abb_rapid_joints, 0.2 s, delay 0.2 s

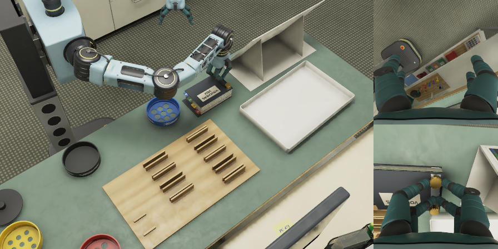R joints 76 45 -70 70 77 -96 11, 574 -322 80, 0 0 -100, 98 19 0, 18, tips 19 -17 130, 19 17 130, -19 6 127, -19 -5 127. L joints 80 9 -71 59 -108 100 18, 570 49 106, 0 1 -100, 88 -48 -1, 112, tips 19 72 127, 19 -72 127, -19 -72 127, -19 73 127. Torso joints 632. Base. Camera -92 -1235 1297, 28 51 -81, 87 -49 0
T_ROB_R: MoveAbsJ [75.8,45.0,-69.6,69.7,76.9,-95.7,11.4], vmax, fine, tool0;
T_ROB_R: g_MoveTo 17.7;
T_ROB_R: Set_thumb [18.8,-16.9,129.6];
T_ROB_R: Set_index [18.6,17.0,130.4];
T_ROB_R: Set_middle [-18.6,5.6,126.5];
T_ROB_R: Set_ring [-18.6,-4.9,126.5];
T_ROB_L: MoveAbsJ [80.3,8.7,-70.6,59.3,-108.0,100.4,18.4], vmax, fine, tool0;
T_ROB_L: g_MoveTo 111.7;
T_ROB_L: Set_thumb [18.9,72.1,127.0];
T_ROB_L: Set_index [18.6,-72.4,127.4];
T_ROB_L: Set_middle [-18.6,-72.3,127.3];
T_ROB_L: Set_ring [-18.6,72.5,127.0];
Set_torso [632.3];
Set_base [0.0,0.0,0.0];

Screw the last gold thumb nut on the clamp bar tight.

T_ROB_R: MoveAbsJ [72.2,47.8,-65.7,76.7,76.0,-97.4,74.1], vmax, fine, tool0;
T_ROB_R: g_MoveTo 2.4;
T_ROB_R: Set_thumb [18.8,-0.5,123.1];
T_ROB_R: Set_index [18.6,-10.0,116.4];
T_ROB_R: Set_middle [-18.6,-7.9,119.0];
T_ROB_R: Set_ring [-18.6,8.6,119.0];
T_ROB_L: MoveAbsJ [80.4,8.7,-70.5,59.4,-108.0,100.5,18.4], vmax, fine, tool0;
T_ROB_L: Set_thumb [18.9,73.0,126.7];
T_ROB_L: Set_index [18.6,-72.7,126.9];
T_ROB_L: Set_middle [-18.6,-72.5,127.0];
T_ROB_L: Set_ring [-18.6,72.5,126.7];
